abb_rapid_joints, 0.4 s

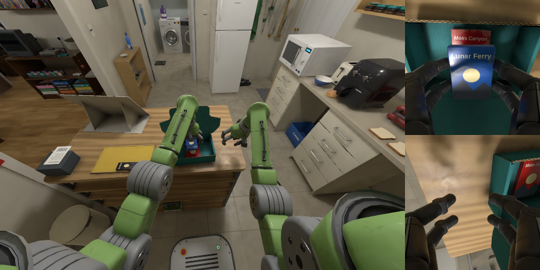R joints 9 -14 88 43 64 -131 -44, 557 -203 983, 24 24 -94, -1 97 24, 46, tips 19 -31 146, 18 31 147, -18 31 147, -18 -31 147. L joints -21 18 76 10 46 -129 -21, 577 7 970, 3 0 -100, -2 100 0, 56, tips 18 34 146, 18 -38 146, -18 -37 146, -18 35 146. Torso joints 704. Base. Head -6 48. Camera 112 -9 1549, 66 -7 -75, -10 -99 0
T_ROB_R: MoveAbsJ [8.8,-14.3,87.8,43.4,64.1,-131.2,-43.9], vmax, fine, tool0;
T_ROB_R: g_MoveTo 46.4;
T_ROB_R: Set_thumb [18.6,-31.1,146.4];
T_ROB_R: Set_index [18.4,31.4,146.6];
T_ROB_R: Set_middle [-18.4,31.2,146.7];
T_ROB_R: Set_ring [-18.4,-31.3,146.5];
T_ROB_L: MoveAbsJ [-21.2,18.2,76.5,10.1,45.9,-129.1,-21.2], vmax, fine, tool0;
T_ROB_L: g_MoveTo 56.5;
T_ROB_L: Set_thumb [18.3,34.2,146.5];
T_ROB_L: Set_index [18.4,-38.2,146.4];
T_ROB_L: Set_middle [-18.4,-37.4,146.2];
T_ROB_L: Set_ring [-18.4,35.1,146.1];
Set_torso [704.1];
Set_base [0.0,0.0,0.0];
Set_head [-5.7,48.2];

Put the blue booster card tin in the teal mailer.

T_ROB_R: MoveAbsJ [8.8,-14.7,89.7,41.8,63.9,-130.9,-44.1], vmax, fine, tool0;
T_ROB_R: g_MoveTo 46.3;
T_ROB_R: Set_index [18.4,31.8,146.6];
T_ROB_R: Set_middle [-18.4,30.6,146.7];
T_ROB_R: Set_ring [-18.4,-31.4,146.5];
T_ROB_L: MoveAbsJ [-21.7,21.1,65.6,13.7,43.3,-124.4,-23.7], vmax, fine, tool0;
T_ROB_L: g_MoveTo 42.0;
T_ROB_L: Set_thumb [18.3,19.5,143.4];
T_ROB_L: Set_index [18.4,-17.3,142.4];
T_ROB_L: Set_middle [-18.4,-16.7,142.4];
T_ROB_L: Set_ring [-18.4,14.9,141.4];
Set_torso [700.4];
Set_base [0.0,-0.1,0.0];
Set_head [-5.8,48.2];
